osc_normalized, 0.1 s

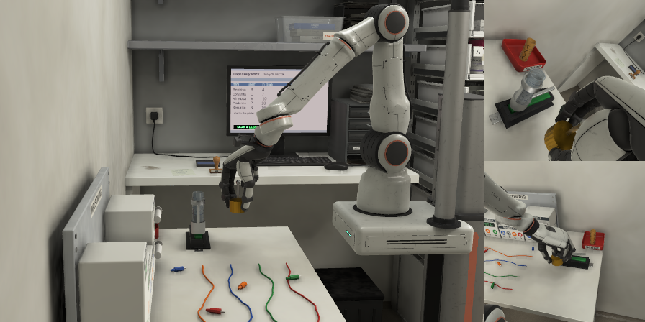R 479 -33 1010, 0 0 -100, 50 -86 0, 40, tips 21 38 176, 34 99 178, 9 99 177, -14 58 81, -30 59 74. Camera 627 1718 1460, -9 -98 -18, -100 9 1

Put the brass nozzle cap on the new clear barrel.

[0.012, 0.000, 0.142, 0.000, 0.000, 0.000, 0.63, 0.003, 0.006, 0.000, 0.000, 0.000, 0.000, 0.000, 0.000, 0.000, -0.001, 0.009, -0.004, 0.000, 0.000, 0.000]
